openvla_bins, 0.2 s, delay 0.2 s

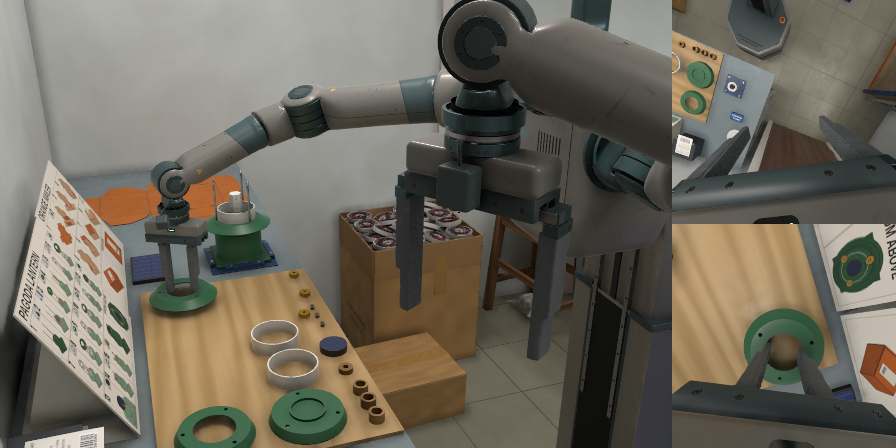R -350 145 1587, 2 93 37, -98 -6 20, 48. L 127 88 658, 2 93 38, 75 24 -62, 128. Base. Camera 770, -2 -93 -38

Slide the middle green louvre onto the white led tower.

134 92 131 128 128 128 107 128 128 128 128 128 128 255 128 128 128
